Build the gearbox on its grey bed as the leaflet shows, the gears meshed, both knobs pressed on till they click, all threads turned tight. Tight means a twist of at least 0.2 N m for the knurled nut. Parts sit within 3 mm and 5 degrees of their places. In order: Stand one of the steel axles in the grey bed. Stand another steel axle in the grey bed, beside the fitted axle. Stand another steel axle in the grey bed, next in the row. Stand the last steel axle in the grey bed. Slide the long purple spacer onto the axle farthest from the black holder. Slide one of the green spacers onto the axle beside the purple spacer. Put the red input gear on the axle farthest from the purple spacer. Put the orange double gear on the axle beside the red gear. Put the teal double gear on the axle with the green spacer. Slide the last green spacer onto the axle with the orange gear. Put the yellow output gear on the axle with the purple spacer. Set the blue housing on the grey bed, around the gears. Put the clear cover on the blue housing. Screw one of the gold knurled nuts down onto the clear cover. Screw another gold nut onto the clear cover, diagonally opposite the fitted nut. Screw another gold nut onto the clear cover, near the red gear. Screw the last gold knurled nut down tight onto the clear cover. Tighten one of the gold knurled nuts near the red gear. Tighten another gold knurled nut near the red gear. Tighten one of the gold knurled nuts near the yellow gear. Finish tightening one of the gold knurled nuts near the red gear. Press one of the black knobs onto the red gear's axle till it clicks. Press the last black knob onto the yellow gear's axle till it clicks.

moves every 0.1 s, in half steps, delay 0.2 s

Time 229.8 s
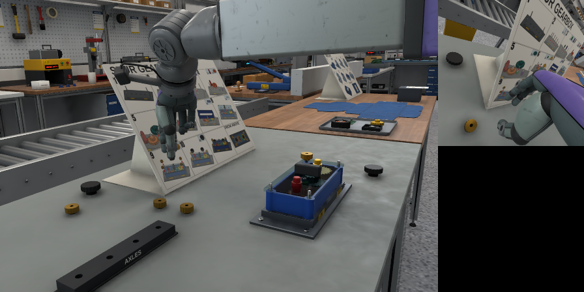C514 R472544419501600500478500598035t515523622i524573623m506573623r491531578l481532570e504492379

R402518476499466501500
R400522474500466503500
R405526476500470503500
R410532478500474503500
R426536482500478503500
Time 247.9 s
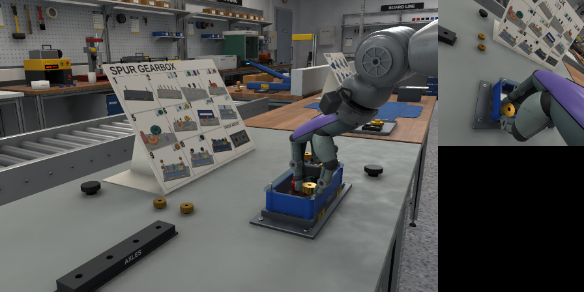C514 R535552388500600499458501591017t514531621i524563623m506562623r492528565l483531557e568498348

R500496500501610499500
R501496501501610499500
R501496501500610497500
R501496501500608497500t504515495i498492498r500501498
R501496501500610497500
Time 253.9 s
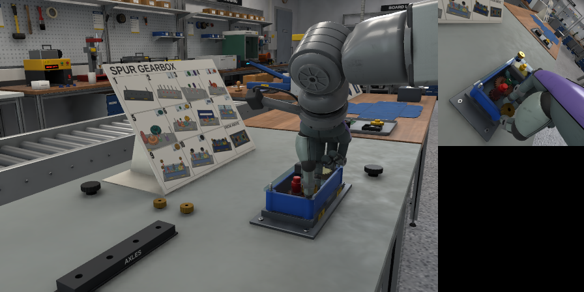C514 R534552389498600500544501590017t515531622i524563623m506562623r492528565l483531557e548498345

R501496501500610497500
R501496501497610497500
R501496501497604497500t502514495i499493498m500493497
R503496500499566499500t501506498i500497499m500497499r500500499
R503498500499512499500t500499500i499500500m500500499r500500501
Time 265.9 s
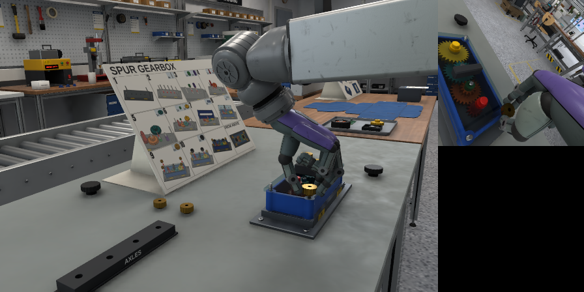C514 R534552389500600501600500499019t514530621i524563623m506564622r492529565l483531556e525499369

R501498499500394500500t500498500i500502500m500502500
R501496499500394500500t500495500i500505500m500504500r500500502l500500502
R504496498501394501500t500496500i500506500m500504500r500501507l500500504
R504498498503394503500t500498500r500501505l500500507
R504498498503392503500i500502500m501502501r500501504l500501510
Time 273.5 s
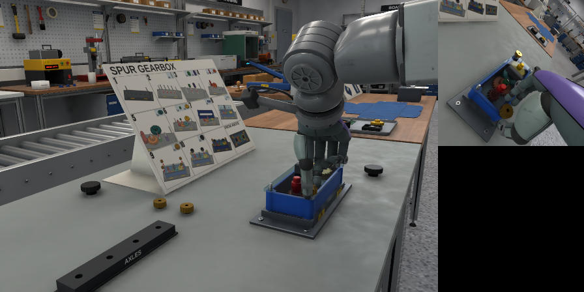C514 R534551389500600500539500592034t515523622i524572623m507572623r492531577l482532568e546498345

R466470512500478500500
R451478517500470500500l500500501
R443486520501464501500
R443494520501462501500
R447498518501460501500
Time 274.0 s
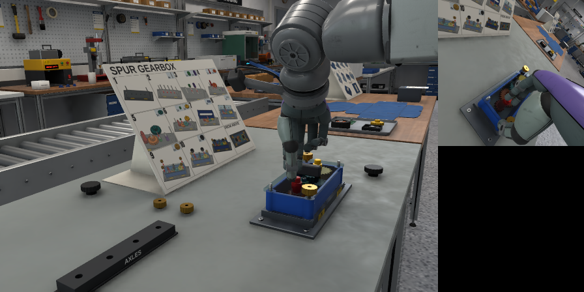C514 R526545391500600500522500598035t515523622i524573623m507573623r492531578l482532570e543493347

R450500518500460500500
R454502517499462501500
R454504517500462503500
R454506517500460503500
R452508515501460501500
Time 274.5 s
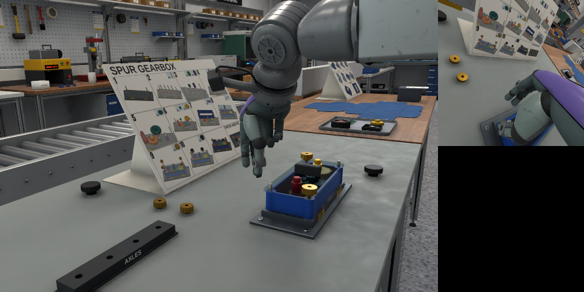C514 R511545396500600500486500599035t515523622i524573623m507573623r492531578l482532570e538493353

R454508517501462501500
R454510517500462503500
R454512517499462501500
R452516518500460500500
R451520517500462503500
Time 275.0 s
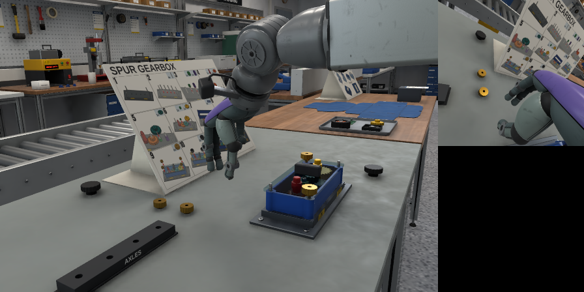C514 R498548401500600500452500588035t515523622i524573623m507573623r492531578l482532570e534495360

R451526517500462503500
R455532515500466503500
R469536512499472501500
R485532507500482500500
R494518503501490501500
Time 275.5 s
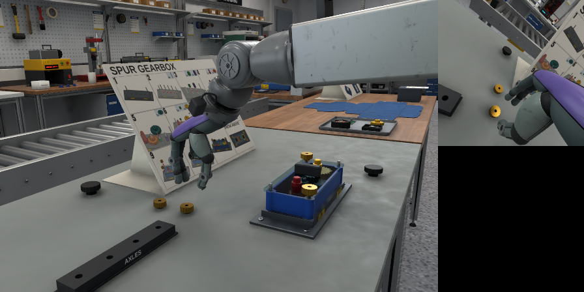C514 R484555405500600500426500567035t515523622i524573623m507573623r492531578l482532570e527501371

hold
hold
hold
R503516500
R503532500
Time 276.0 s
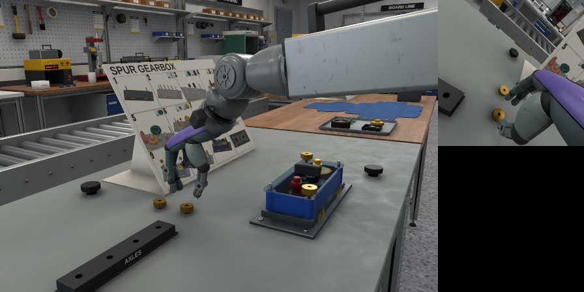C514 R483558406500600501421499562035t515523622i524573623m507573623r492531578l482532570e525505374

R501534499
R501528499t500502500i500499500m500497499
R503518500t500505500i500495500m500494499
R503508500m500494500
Rt500504500i500495500m500495500
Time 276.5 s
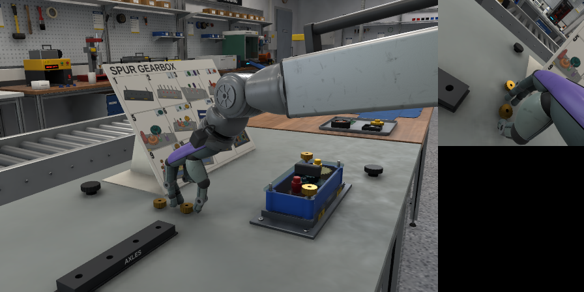C514 R483566406500600501421499562033t515524622i524572623m507571623r492531578l482532570e525511374

Rt500504500i500495500m500496500
Rt500504500i500495500m500495500
Rt500504500i499495500m500495500
Rt500499500m499500500
Rt501506498m499498499l501500500
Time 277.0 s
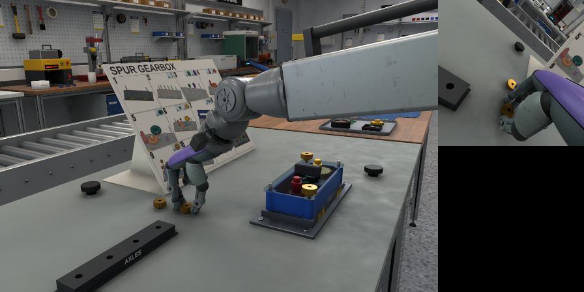C514 R483567406500600501422499562020t515529622i524565623m507564623r492531578l482532570e525512374

Rt501512496i499495499m500496498r500499496l501500497
Ri499496499l502499496
Rt501512497i499494499m500494498r500499496
Rt501511497r500499496l502500496
R504494498t501510497r500499496l501499496
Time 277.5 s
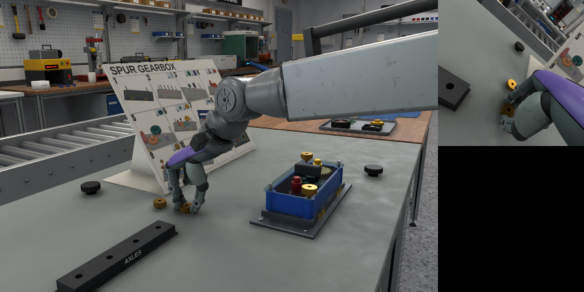C514 R483567406500600501422499562018t515531622i524564623m506563623r492531575l483531567e525512374

R506478500499494501500r500499496l501499496
R510460498499486501500t501511497r500499496l501499496
R518452495500476500500m500495498r500499496
R528452494500468500500r500499496l501500497
R537458493500464500500t501512496r500499496
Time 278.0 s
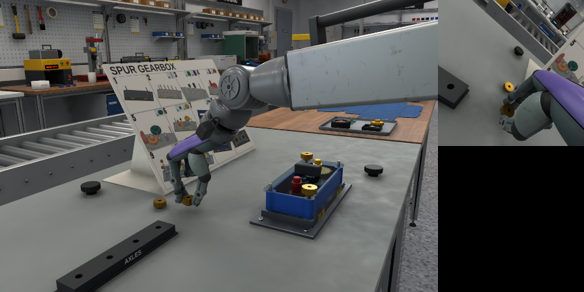C514 R484561405499600500417499556018t515530622i523563623m506562623r492529570l484530561e527509375

R539466493500462500500t501514496i499494499m500494498r500500496l500501498
R539472493499462501500t501515495i499493499
R539474493499462501500t501516494m500493497r500500497
R541478492499464499500
R539482490499464499500r499500498
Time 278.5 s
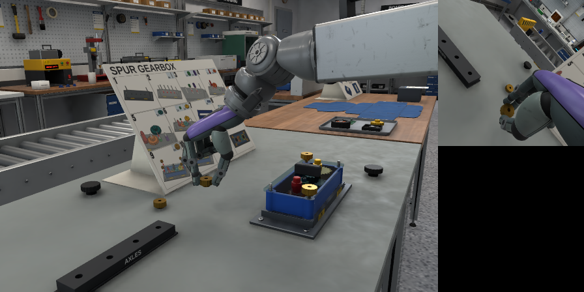C514 R493552404499600501403499526017t515531622i524563623m506563623r492529565l483531557e537500380

R541484492499462499500t501515495
R542484493500462500500
R544486492500464500500
R544486492497464500500
R546488492497462500500
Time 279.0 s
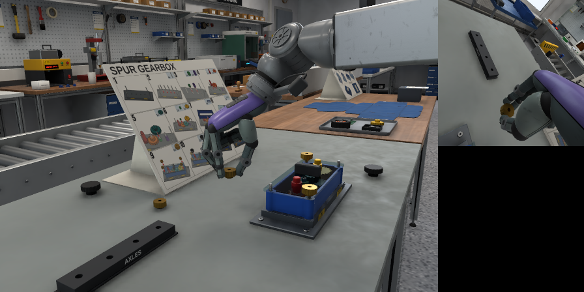C514 R503548401499600501400499492017t515531622i524563623m507563623r492528564l483531557e546496386

R549492492499464499500
R551496490499466499500
R551500490499468499500
R539508490499474499500
R527514495499476499500
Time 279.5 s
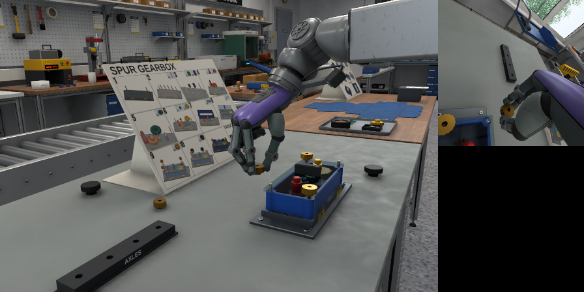C514 R516546399499600500408499460017t515531622i524563623m507563623r492528564l483531557e553495392

R516510498501454499500t501513496i499494499m499494498
R506504500501428499500t501511496i500495499
R500500500499414499500t501513496i499494499
R500498500499412499500t501514495m500493497
R500496500500412500500t502515495i499493499m500492497
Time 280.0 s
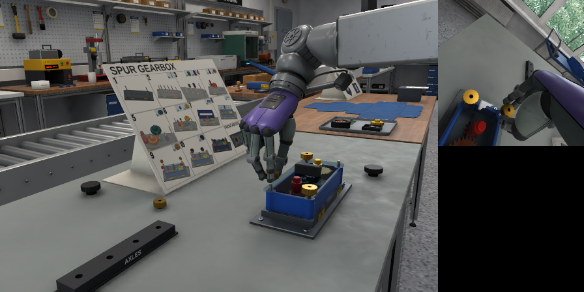C514 R520549398499600501435500424017t515531622i524563623m506563623r492528564l483531557e551497399

R501496499501418499500
R501498499500448497500
R501498499t501515495m500493497
R503498500499496499500
hold
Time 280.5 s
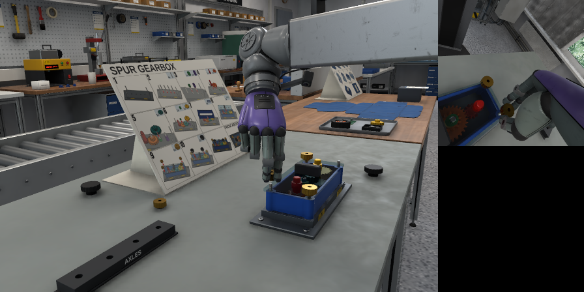C514 R520549398499600500493500400016t515531622i525562623m506562623r492528564l483531557e534497405

hold
R501502499
R501508499
R500510500
R501508501
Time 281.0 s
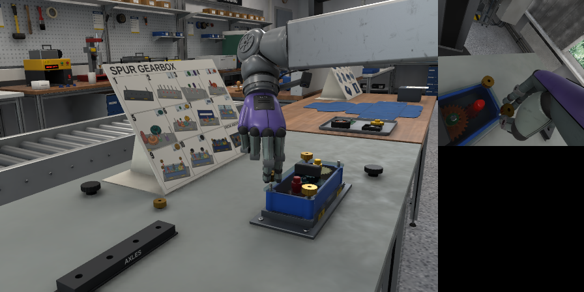C514 R520549398500600500494500400017t515531622i525562623m506562623r492528564l483531557e533497406

hold
R503500500
R503498500
hold
R503498500501508499500t501510497i498496499m500494498r500501498
R503498500501544499500t502511497i498495499
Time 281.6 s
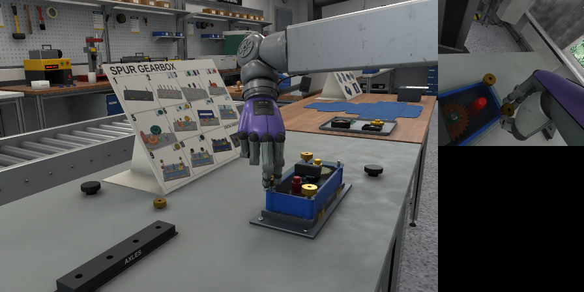C514 R520551398500600500494500400016t515531622i525562623m506563623r492528564l483531557e533499406

R503498500501584501500t502512496
R503498500500602503500t502513495i499493498m500492497
R503498500500606503500t502515494i499492498
R503498500500606500500t502516494m499491496
R501498499500608500500i498491498
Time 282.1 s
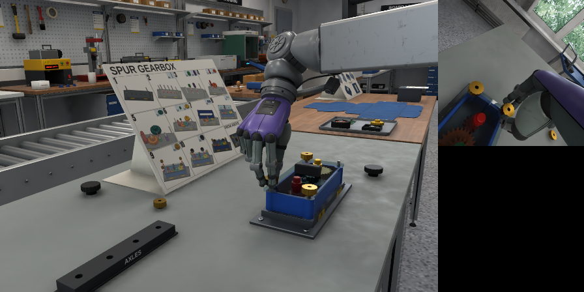C514 R520551398500600500439500421017t515532622i524563623m506563623r492529564l483531556e546499402

R501498499501608501500
R501498499503608503500
R503498500501606501500
R503498500503608500500
R501498499503606500500
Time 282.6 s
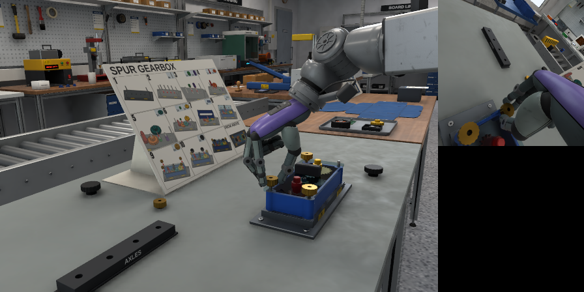C514 R520551398501600499400501509016t515531622i524563623m505562622r492529564l483531556e561498382

R501498499503606500500m500493498
R500498500503608500500
R500498500503608500500
R500498500504606498500
R501498501503606497500
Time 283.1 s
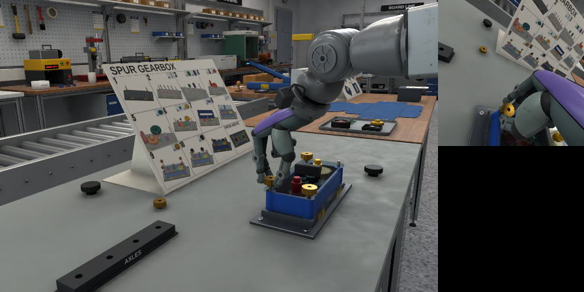C514 R520551398500600498452501588016t515531622i524563623m505562623r492529564l483531556e556498359

R501498501501608499500
R501498501501606499500
R501498501500608497500
R501498501500608497500
R501498501500608497500
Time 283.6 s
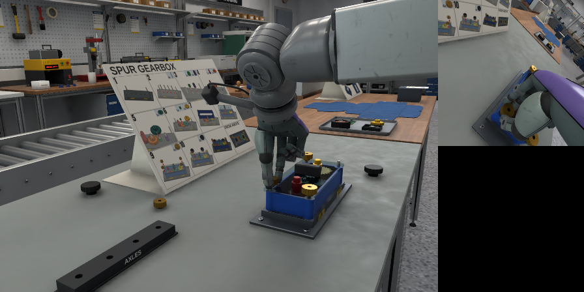C514 R520551398498600500546501589016t515531622i524562623m505562623r492529564l483531556e534498355

R501498501500606497500
R503496503497608497500
R503498503496598499500t501512496i499494499m500494498r500500499
R503498503499554499500t501504499i500498500m500498499l501500500
R503498500499502499500t501500500i500501500m500500499r499500500l499500500
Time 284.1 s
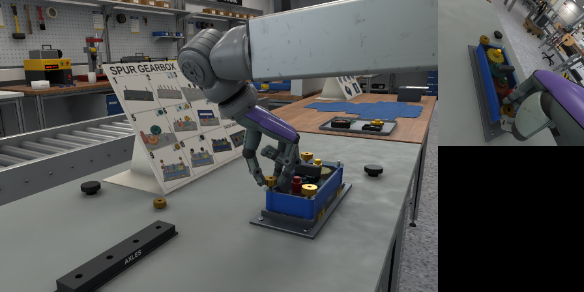C514 R520551398499600501599501511016t514531622i524562623m505562623r492529564l483531556e513499372

R503500500499450499500t501499500m500500499r499500500l499500500
R503500500500412500500i500501500m500501500r500500499l500500501
R503498497500396500500t500499500i500502500m500501500r501500500l501500500
R503498497500392500500t500497500i500504500m500503500
R503498500501394501500t500496500i500506500m500505500r500500503l500500502
